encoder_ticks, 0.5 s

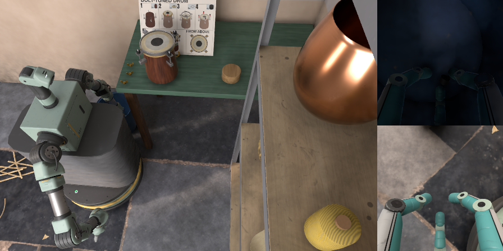R joints 34 55 -117 95 -153 62 130, 88 -424 191, -34 -25 -91, -28 95 -15, 36, tips 0 -26 146, 22 13 147, -22 13 147. L joints -10 36 -60 41 -125 11 44, 37 433 27, 0 0 -100, 78 63 0, 34, tips 0 25 147, 22 -12 146, -22 -12 146. Torso joints 24. Base. Camera 744 -640 1839, -9 52 -85, 99 9 -4
2429,2678,722,3125,305,2755,3524,36,0,-26,146,22,13,147,-22,13,147,1937,2458,1367,2520,627,2177,2550,34,0,25,147,22,-12,146,-22,-12,146,24,0,0,2048

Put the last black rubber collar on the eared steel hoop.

2429,2678,722,3125,305,2755,3524,36,0,-26,147,23,13,147,-22,13,147,1962,2463,1302,2490,799,2142,2485,34,0,25,147,22,-13,146,-22,-12,146,24,0,0,2048
